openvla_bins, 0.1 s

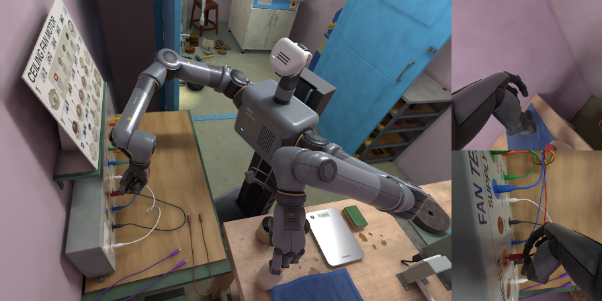R -355 154 857, -51 86 -9, 10 15 98, 0, tips 16 35 108, 24 50 109, 6 45 64, -14 43 56. L 112 242 577, -9 76 65, -2 -65 76, 18, tips 18 -22 107, 26 -70 109, 6 -44 75, -13 -40 67. Base. Camera 951, 16 -66 -74

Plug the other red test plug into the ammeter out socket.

127 128 128 128 128 128 0 128 128 128 128 128 128 128 128 128 128 128 128 128 128 128 128 128 128 49 128 128 128 128 128 128 128 128 128 128 128 128 128 128 128
